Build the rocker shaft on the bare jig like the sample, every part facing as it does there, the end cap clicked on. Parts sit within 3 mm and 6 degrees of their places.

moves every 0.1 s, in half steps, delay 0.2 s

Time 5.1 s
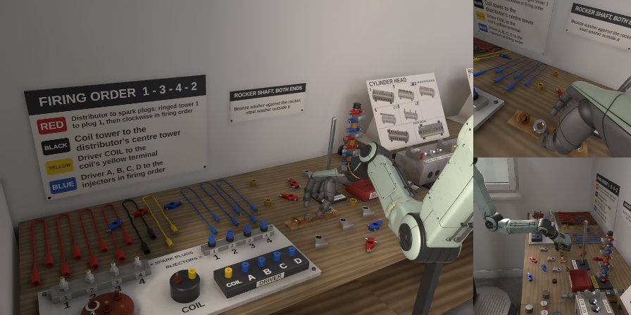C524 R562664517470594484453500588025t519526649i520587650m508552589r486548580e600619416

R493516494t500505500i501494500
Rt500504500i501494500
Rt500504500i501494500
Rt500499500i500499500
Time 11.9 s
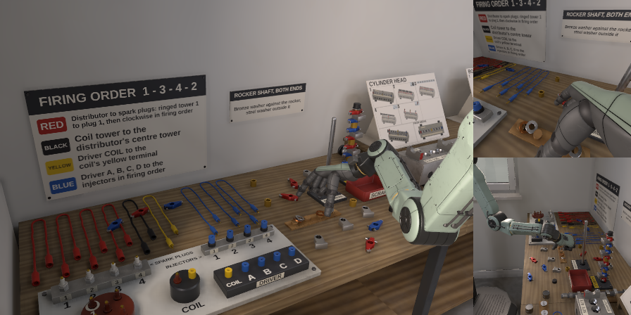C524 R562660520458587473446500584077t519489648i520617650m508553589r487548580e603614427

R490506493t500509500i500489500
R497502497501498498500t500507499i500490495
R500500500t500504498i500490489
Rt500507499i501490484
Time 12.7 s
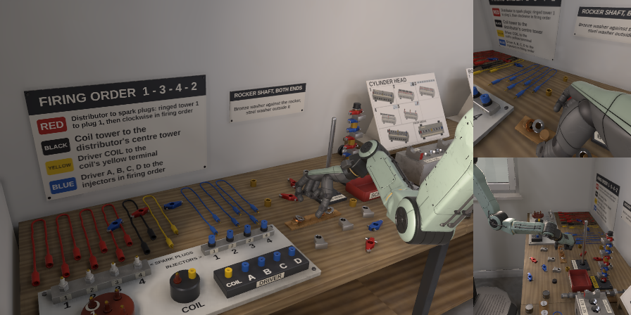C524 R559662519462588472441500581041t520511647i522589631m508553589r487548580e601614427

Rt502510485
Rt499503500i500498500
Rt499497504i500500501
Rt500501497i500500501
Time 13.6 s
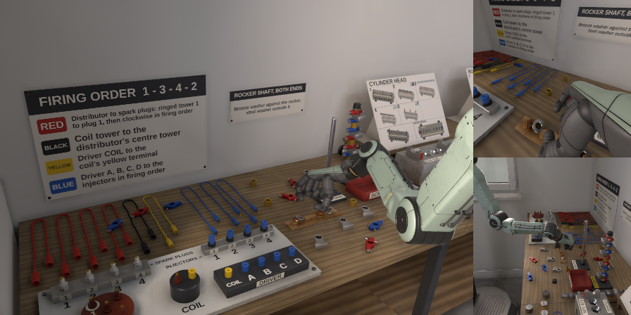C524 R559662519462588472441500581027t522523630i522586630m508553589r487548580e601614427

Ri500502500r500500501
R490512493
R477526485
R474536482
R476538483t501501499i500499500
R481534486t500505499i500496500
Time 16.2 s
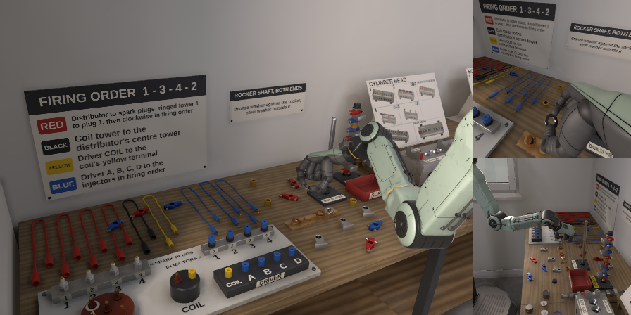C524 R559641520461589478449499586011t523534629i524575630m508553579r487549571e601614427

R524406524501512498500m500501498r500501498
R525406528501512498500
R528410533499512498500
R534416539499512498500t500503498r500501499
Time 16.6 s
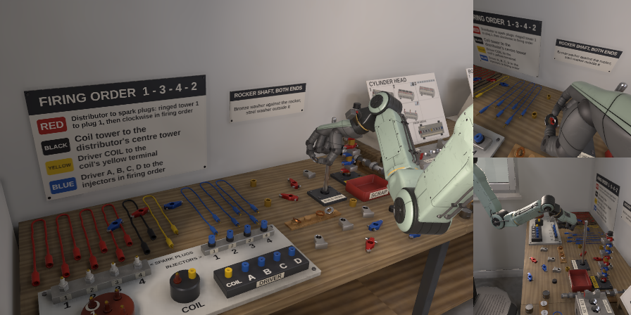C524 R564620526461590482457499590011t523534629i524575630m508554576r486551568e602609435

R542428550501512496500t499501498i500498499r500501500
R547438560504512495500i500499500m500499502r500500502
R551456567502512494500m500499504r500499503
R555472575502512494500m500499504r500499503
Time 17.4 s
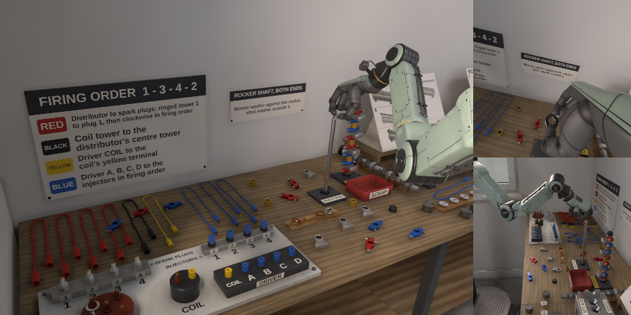C524 R584598552465593490474500597011t522534629i523576631m508553580r487550571e609589457

R511506518t500504498r500501497
Ri500496499m500500497
Rt500502498i500498499m500500499
Rt500501499i500499500m500500502r500500501
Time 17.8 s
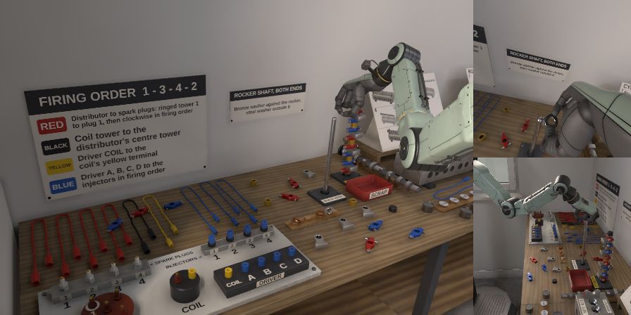C524 R589599559466594492477500597011t523534629i524575630m508554577r486551569e611586459

Rm500499503r500499503
Rm500499504
Rr500499503
hold
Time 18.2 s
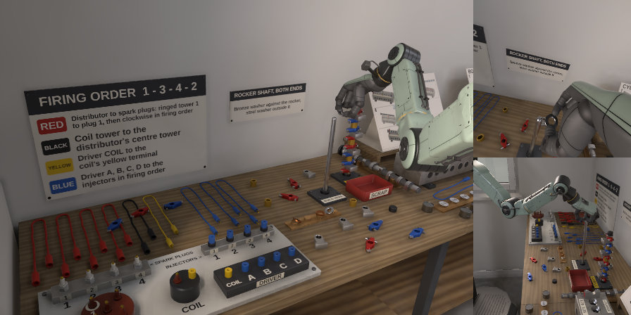C524 R589599559466594493477499597011t523534629i523576631m508553579r487550570e610587459

hold
R487496496500500494500
R471494492501502488500
R467494492502502486500m500500501
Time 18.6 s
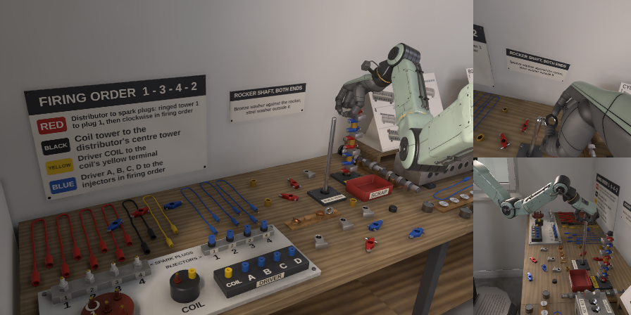C524 R588599559468594493477500597011t523534629i523576631m508553581r487550572e610587459

R473496494501500488500
R483504495
R496518499
R502526501
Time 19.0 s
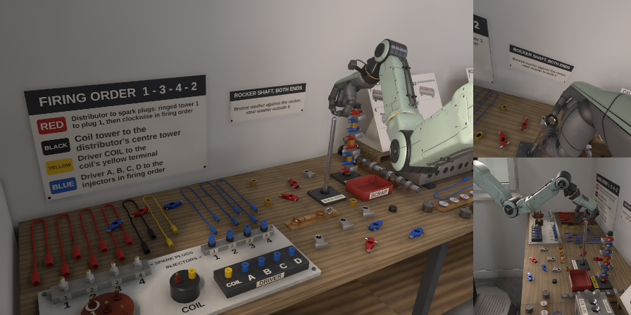C524 R582599557475597494478500598011t523534629i523576631m508553582r487550572e605588458

R500528500
R498530499
R499536498t499501499
R501554498i501496499m500500499
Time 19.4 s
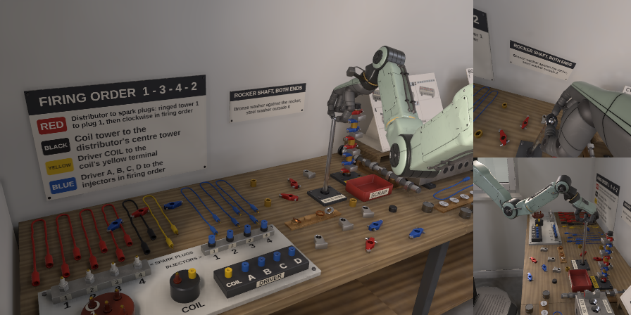C524 R583604558475597494478500598011t523535629i523576631m508553582r487550572e604590457

R501572498t500502499r500500499
R501584498i501495498m500501497r500501498
R501590498t500503498m500500497r500501497
R501590498m500500497r500501497
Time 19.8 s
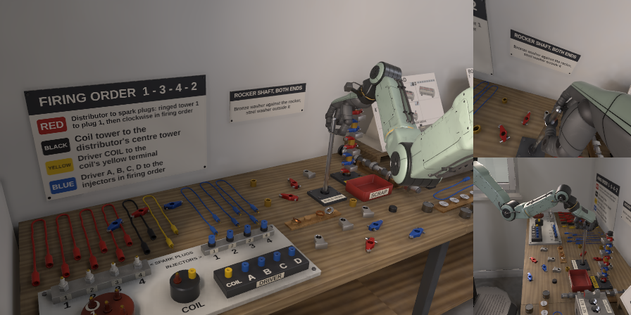C524 R583619558475597494478501598011t522535629i524576631m508553580r487550571e604595452

R501592498m500501497
R501592498r500501498
R501592498
R501592498
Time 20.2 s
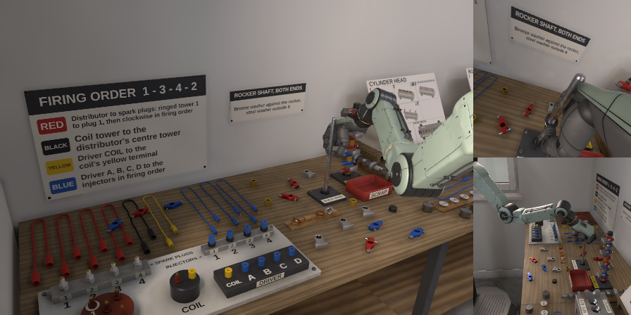C524 R583639558475597493478501598011t522535629i524576630m508554576r486551568e604599448

R501592498
R501590498
R501584498t500502499
R501568498t500501499i500498499
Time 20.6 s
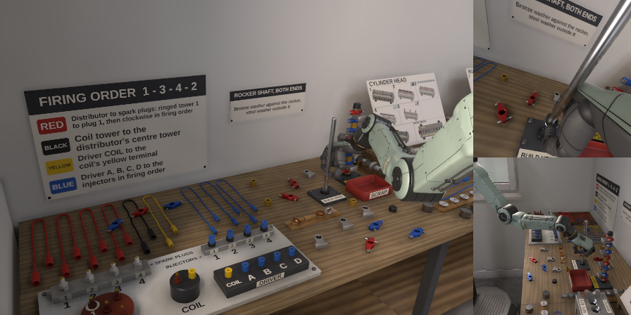C524 R583658558475597493478501597011t522535629i524576630m508554576r486552568e604600447

R501548498t500499500i500501500
R501526498
R501510498t500498500
Ri500501500
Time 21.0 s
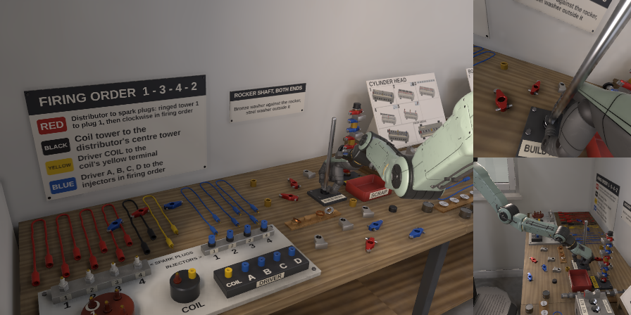C524 R583669557475597494478501598013t522534628i524578631m508554576r486552568e604599448

Rt500497500i500502500
Rt500494500i499507499m500499503r500499502
Rt500491502i498511500m500499507r500498506
Rt500494500i499508500m500500507r500499506
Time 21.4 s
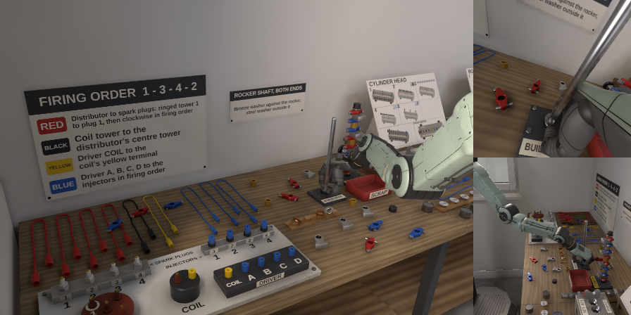C524 R583670557475597494478501598018t522531628i523581630m508554577r486552568e604599448

Ri499503500m500500507r500499507
R500498500m500499506r500499506
R504482501i500499500m500499505r500498505
R510464503r500499503
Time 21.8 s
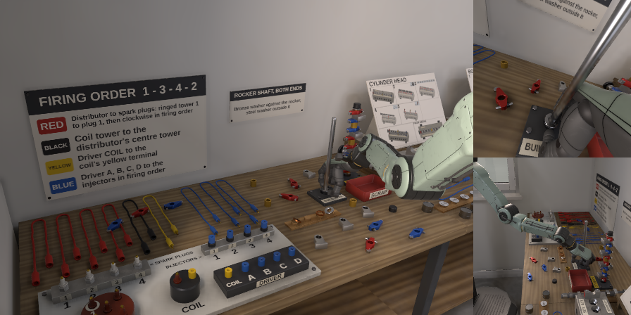C524 R583670557475597494478500598027t522525629i522588630m508553586r487550576e604599448

R526464505m500500502
R545474509500500500500
R551482511
R543488510
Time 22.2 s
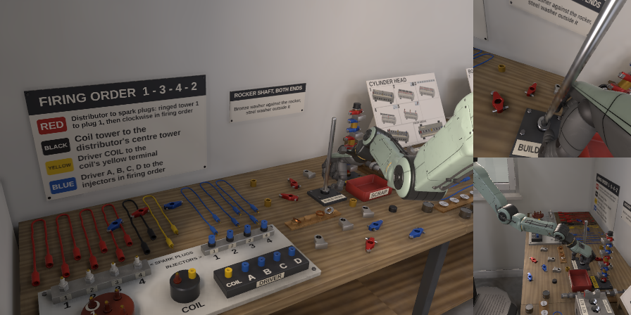C524 R588663559475597494478500598026t522525628i522588630m508552589r487549579e607599448

R526494505
hold
hold
hold
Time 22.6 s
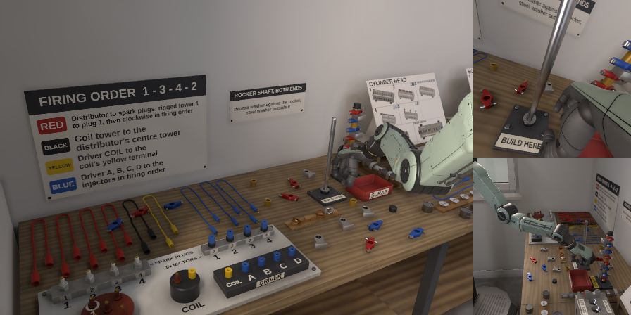C524 R594661560475597494478500598026t522525628i522588630m508552590r487549579e609597450

Rt500499503i499503504
Rt501491513i498513515
Rt502477519i497526518
Rt500469516i499528513
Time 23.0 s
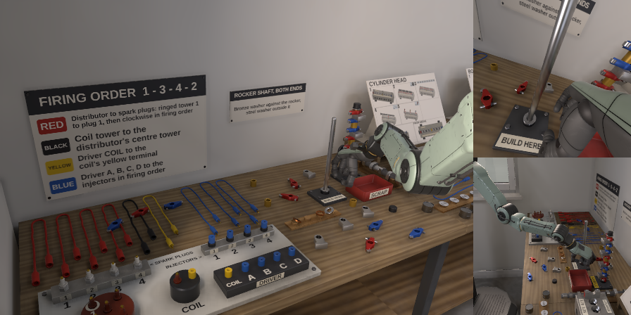C524 R594661560475597494478500598031t522523633i521592637m508552590r487549579e609597450

Rt498472506i500522503
Rt496484499
Ri500504499
hold
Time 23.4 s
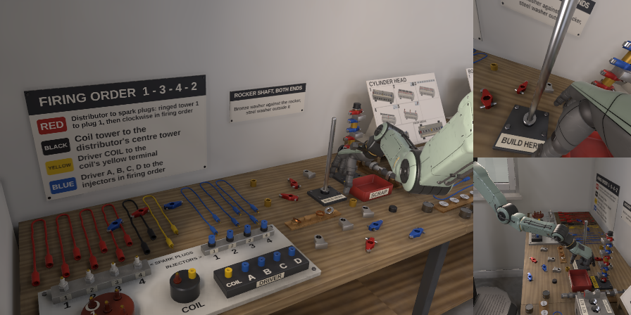C524 R594661560475597494478500598080t521489648i520623649m508552590r487549579e609597450

hold
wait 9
Rt500502501
Rt500509501i500497501
Rt500513501i500493501
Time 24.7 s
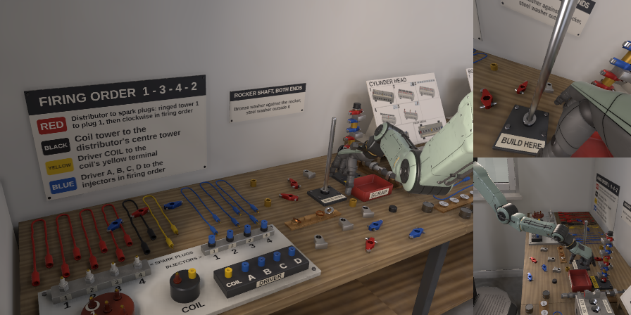C524 R594661560475597494478500598082t519487647i519625648m508552590r487549579e609597450

Rt500514500i500490501
Rt500511500i500490500
Rt500511500i500491500
Rt500511500i500490500
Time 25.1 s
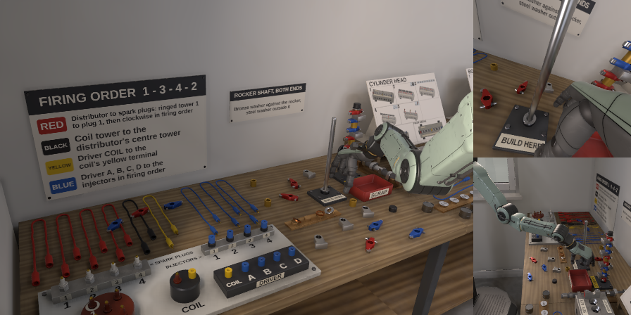C524 R594661560475597494478500598061t520503648i520614650m508552590r487549579e609597450

Rt500511500i500489500
Rt500511500i500489500
Rt500511500i500489500
Rt500509500i500489500
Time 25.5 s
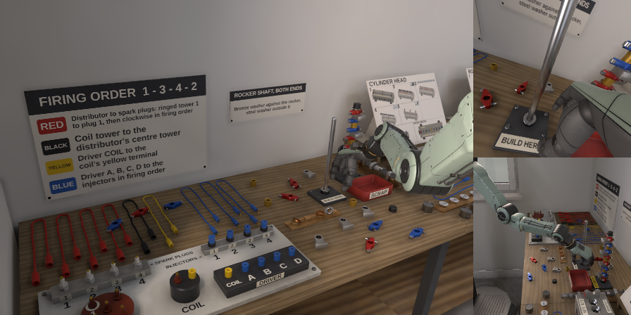C524 R594661560475597494478500598041t520516648i520601650m508552590r487549579e609597450

Rt500506500i500489500
Rt500501500i500495500
Rt500501500i500496500
hold
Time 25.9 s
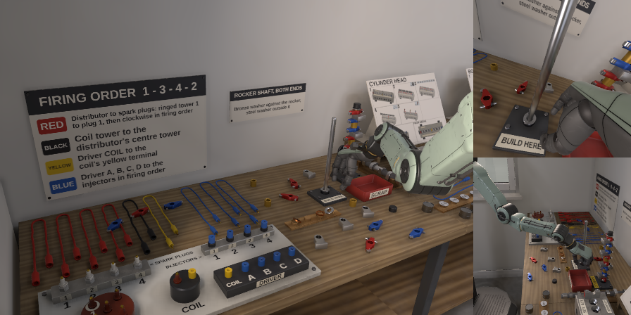C524 R594661560475597494478500598026t519525648i520588650m508552590r487549579e609597450

Rt500505499i500494499m500500497r500500498
Rt500501500i500499500m499500500r500500501
Rt500502500i500498500r500500501
Rt500505500i500495500m500500498r500500498
Rt500500501i500499500m500500501r500500501
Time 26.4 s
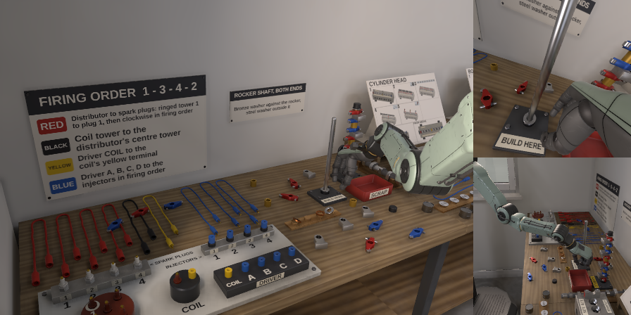C524 R594661560475597494478500598023t519527648i520585650m508552589r487548580e609597450

Rt500498500i500502500r500500501
hold
Rt500498500
hold
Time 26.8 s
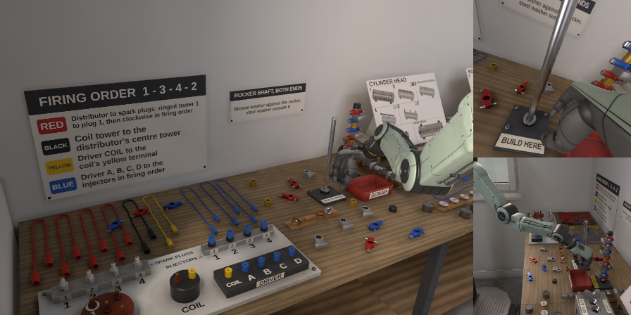C524 R594661560475597494478500598023t519527648i520586650m508552590r487548580e609597450

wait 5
R503498482500498500500
R507496456499494502500
R499494431498490506500
R485490414498488506500
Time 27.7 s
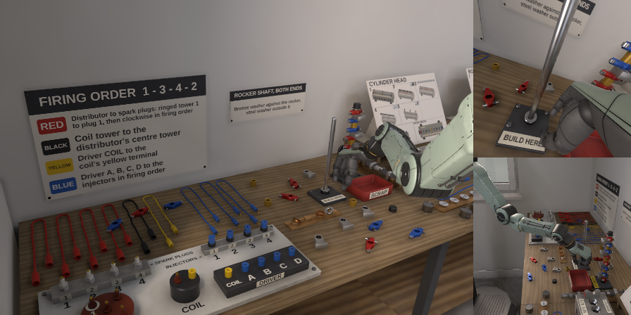C524 R595661556475597494476500597024t519526649i520586650m508552590r487549580e610601446

R469492407498486506500
R451494413498486506500
R435494423496486505500
R423494429496486505500
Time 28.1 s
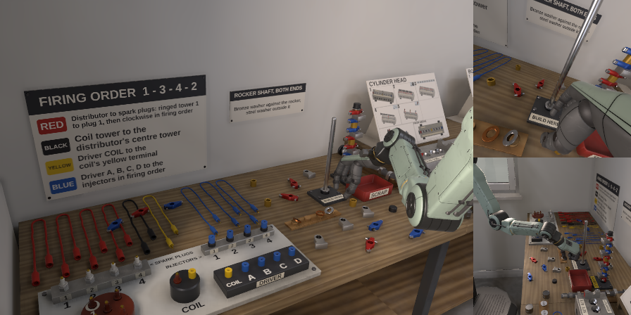C524 R589659537472596491468499595024t519526649i520586650m508552590r487549580e608612430

R418494438497488503500
R412494443497488503500
R415494448497490503500
R422496454497490503500
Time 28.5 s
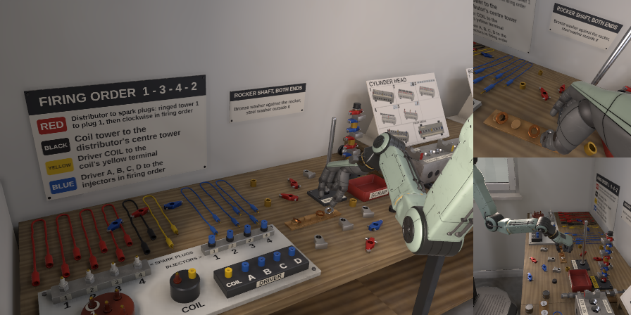C524 R571657522471595487459499591024t519526649i520586650m508552590r487549580e602618419

R438498463
R457498475499496502500
R477498487499496502500
hold
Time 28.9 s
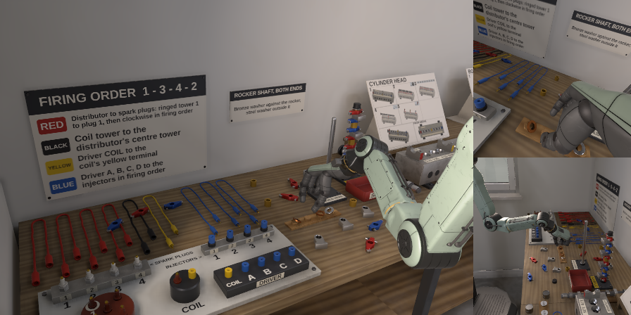C524 R557656514471594485455500589024t519526649i520586650m508552590r487549580e598620413

hold
hold
hold
R495512480
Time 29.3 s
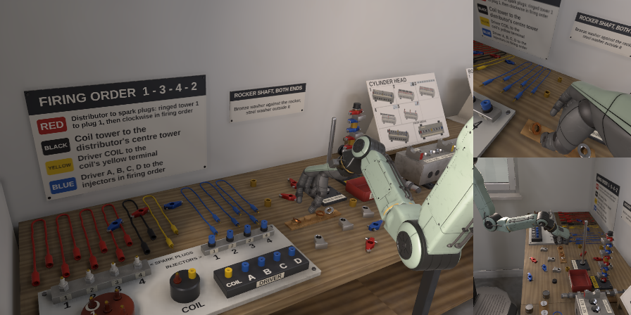C524 R556656513470594485454500589024t519526649i520586650m508552590r487549580e598620413

R490524462
R491530460
R493530467
R494530479
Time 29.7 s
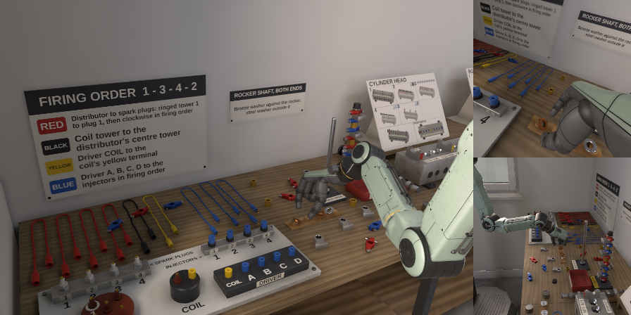C524 R555660507470594485454500589024t519526649i520586650m508552590r487549580e598622407

R496524491
R496514493
R492504491
R490500491
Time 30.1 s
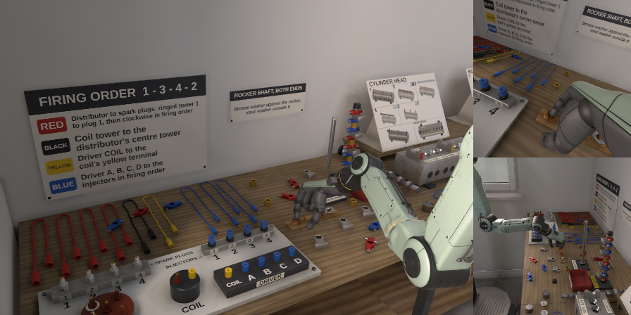C524 R554666504470594484454500589024t519526649i520586650m508552590r487549580e598623403

R490500493i499500500
hold
R499498502
R505484506
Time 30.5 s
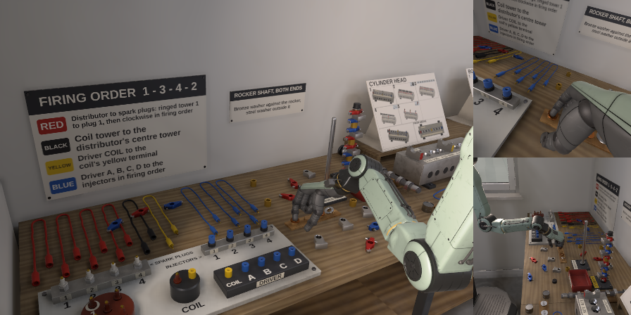C524 R552665503470594485454500589024t519526649i520586650m508552590r487549580e598623402

R505470510
R511466528
R515472542
R516478544
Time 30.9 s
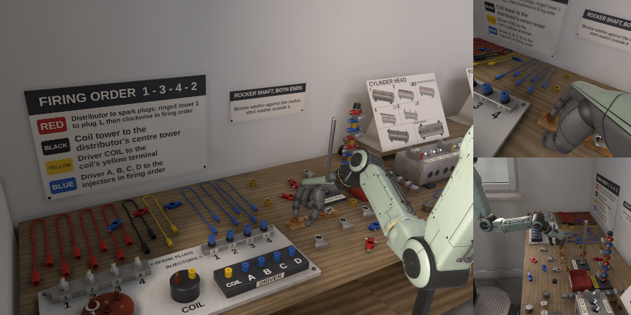C524 R553660506470594485454500589024t519526649i519586650m508552590r487549580e598622406

R514482537
R506488521
R501496504
R501500498500500500500
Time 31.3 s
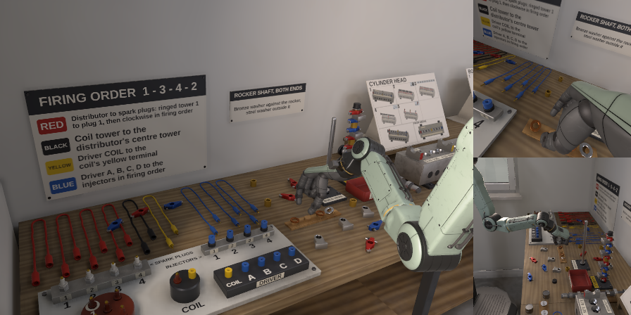C524 R556656514470594484454500589024t519526649i519586650m508552590r487549580e598620413

hold
hold
R487516494
R472532488
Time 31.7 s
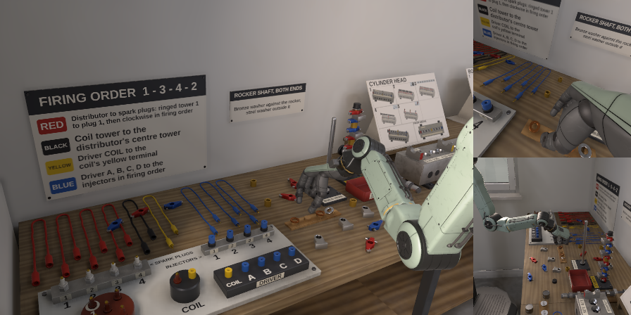C524 R556656513470594484454500589024t519526649i519586650m508552590r487549580e598620413

R469538485
R474536488t500502500i500499500
R482534491t500505500i500496500
R491528495t500505500
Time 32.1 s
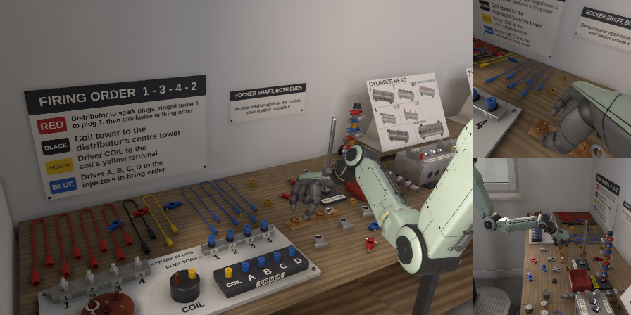C524 R550664511470594484454500589024t519526649i519586650m508552590r487549580e597621410

R496516499t500505500i500496500
R498504499t500504500i501496500
Rt500504500i501496500
Rt500504500i501496500
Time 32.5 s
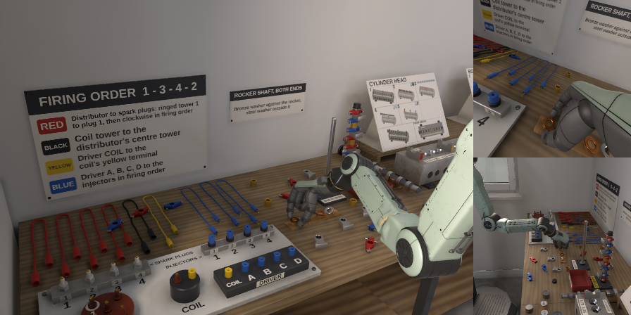C524 R549668510470594484454500589016t520532649i520582650m508552590r487549580e597621409

Rt500504500i500496500
R500500500t500501500i500499500
Rt500505498i500494498m500500498r500500498
Rt501510497i501490497m500500496r500500496
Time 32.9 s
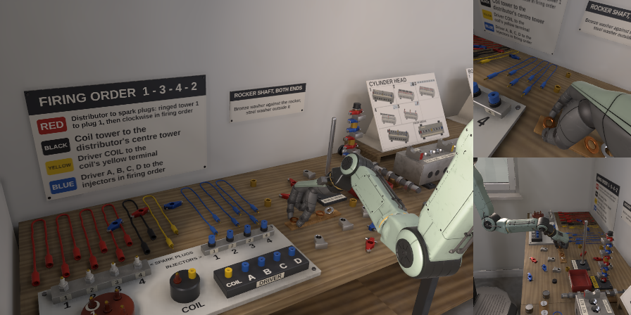C524 R549668510470594484454500589012t520535649i521580650m508552590r487549580e597621409

R500496500t501512497i501488497
R503472503t501512497m500500496r500500496
R508446507m500500496r500500497
R527432516500504500500m500500496r500500497
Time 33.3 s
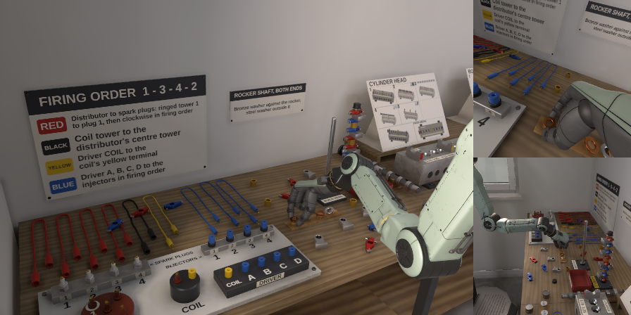C524 R549665510470594484454500589010t520536648i521578650m508552586r487549576e597621410

R547428526500508500500t500510498i501490498m500500496r500501497
R559426534498508501500t500511497m500500496r500501497
R564426537498508499500i502489497m500500496r500501497
R565426540500510500500t500513497i502488497m500500497r500501497
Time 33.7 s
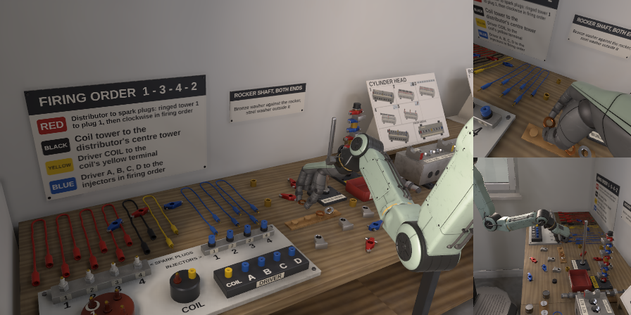C524 R558650515469594486458500591010t520536648i520578650m508552580r487549572e598619415

R565428540500510500500m500501497r500501497
R566426538500508500500t500510497i501490497
R565426540498508499500t501506498i501493498m500501498r500501498
R564426544498510499500t501505499i501495499m500501500r500501500
